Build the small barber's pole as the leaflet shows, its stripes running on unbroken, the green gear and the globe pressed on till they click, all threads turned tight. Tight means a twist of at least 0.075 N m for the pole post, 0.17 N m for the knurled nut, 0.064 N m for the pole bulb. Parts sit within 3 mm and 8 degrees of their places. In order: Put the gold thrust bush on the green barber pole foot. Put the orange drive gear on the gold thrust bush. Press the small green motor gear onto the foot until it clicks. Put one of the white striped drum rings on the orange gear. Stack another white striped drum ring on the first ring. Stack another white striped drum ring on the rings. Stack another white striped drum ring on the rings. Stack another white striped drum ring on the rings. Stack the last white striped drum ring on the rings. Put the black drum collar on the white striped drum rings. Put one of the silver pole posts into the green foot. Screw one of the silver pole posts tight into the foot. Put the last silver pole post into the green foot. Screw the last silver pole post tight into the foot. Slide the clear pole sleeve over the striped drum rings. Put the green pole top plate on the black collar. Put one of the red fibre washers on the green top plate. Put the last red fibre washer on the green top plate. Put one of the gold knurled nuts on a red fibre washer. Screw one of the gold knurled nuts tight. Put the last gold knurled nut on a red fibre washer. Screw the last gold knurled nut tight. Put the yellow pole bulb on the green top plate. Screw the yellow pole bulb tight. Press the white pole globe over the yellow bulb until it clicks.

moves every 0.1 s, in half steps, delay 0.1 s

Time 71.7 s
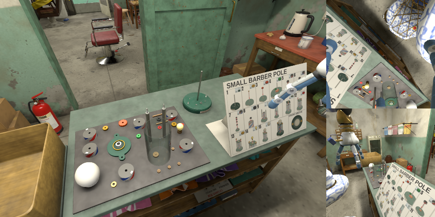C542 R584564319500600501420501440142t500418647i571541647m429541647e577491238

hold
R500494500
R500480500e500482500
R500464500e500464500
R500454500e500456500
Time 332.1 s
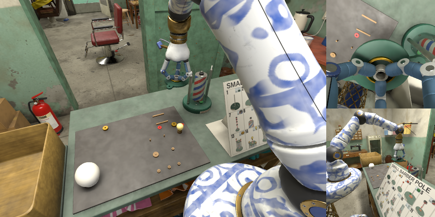C542 R516585401499600500597501526017t500483632i514508632m486508632e517501322

R596450565501534497500
R596456565501534497500
R592478562500536500500
R582504556500540500500
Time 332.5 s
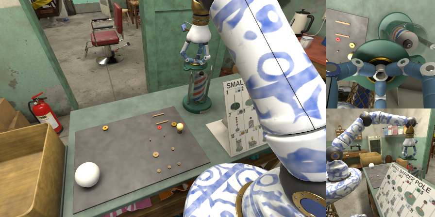C542 R537577415500600499600500499017t500483632i514508632m486508632e526507335

R553530535502532499500
R522542516502522499500
R504532503502512499500i490496494
R500516500
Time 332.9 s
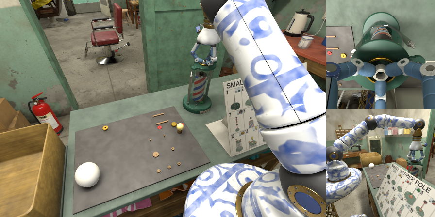C542 R544584420500600499598500481017t500483632i514508632m486508632e528512341

hold
hold
R500498500
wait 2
R499500503500502500500
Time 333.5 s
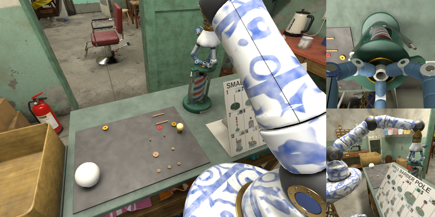C542 R544585420500600500598500481017t500484632i514509632m486509632e528512341

R498502508
R498504510
R498504510
R498502508500502500500
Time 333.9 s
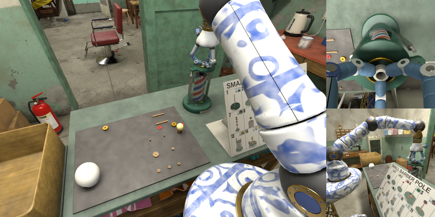C542 R543586422500600500598500480017t500484632i514509632m486509632e529514343

R498502508
R498504508
R498504508
R498506505
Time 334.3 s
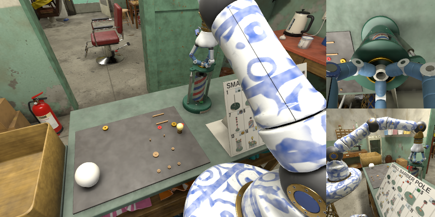C542 R543587424500600500598500479017t500484632i514509632m486509632e529516344

R500508504500502500500
R501508502
R502508499
R502508499
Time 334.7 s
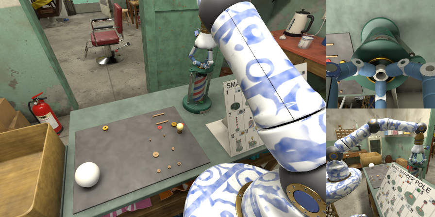C542 R543589425500600499598499478017t500484632i514509632m486509632e529517345

R500508500
R500510500
R500510500
R500508500i490496494m510497495
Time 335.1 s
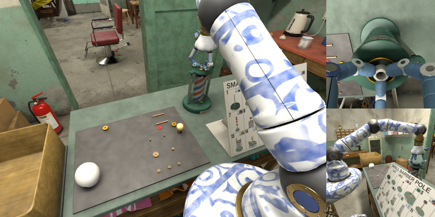C542 R543591425500600500598500478017t500484632i514509632m486509632e529518345

R500508500
R499510498
R499510498
hold
